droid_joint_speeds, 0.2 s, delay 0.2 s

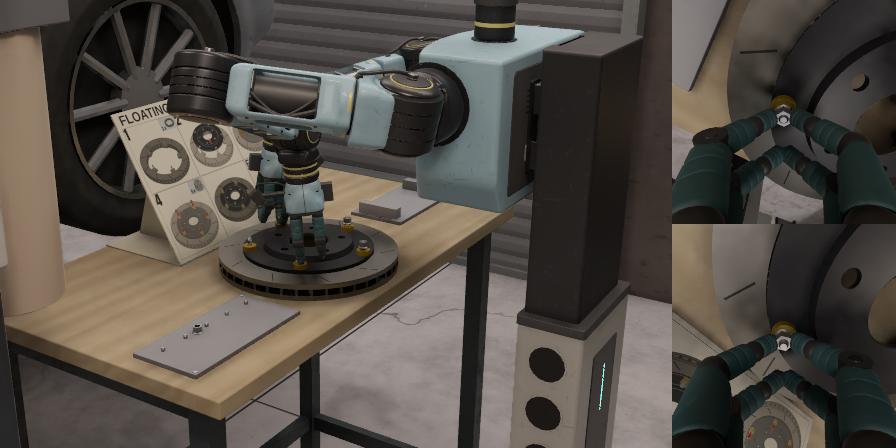R joints 80 21 -94 84 -100 76 104, 508 -34 911, 7 8 -99, -77 64 0, 7, tips 18 -11 130, 19 11 131, -19 5 128, -19 -5 128. L joints 102 35 -119 123 92 -63 -150, 336 85 915, -9 -6 -99, 59 -81 0, 6, tips 19 11 130, 19 -12 130, -19 -5 128, -19 5 128. Torso joints 735. Base. Camera -565 1375 1546, 52 -78 -35, -84 -55 0

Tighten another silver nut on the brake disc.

[0.01, 0.01, 0.01, 0.00, 0.01, 0.01, -0.01, 0.93, -0.005, -0.071, 0.025, 0.000, 0.105, 0.045, 0.000, 0.076, 0.035, 0.000, -0.076, 0.035, -0.02, 0.01, 0.01, -0.02, -0.03, 0.04, 0.48, 0.93, 0.000, 0.061, 0.021, 0.000, -0.091, 0.035, 0.000, -0.071, 0.030, 0.000, 0.071, 0.031, 0.000, 0.000, 0.000, 0.00]
